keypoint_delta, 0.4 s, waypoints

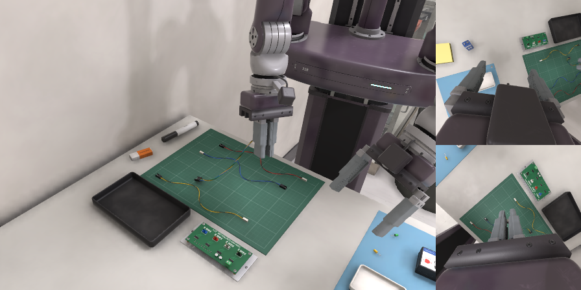R 109 438 580, 3 96 -28, -91 -9 -40, 10. L 252 428 419, -58 79 -22, -43 -7 90, 94. Camera 1412, 2 59 80, 100 -3 0

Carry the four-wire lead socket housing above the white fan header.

R497491474477500498481501516 L500500500500500500500500500
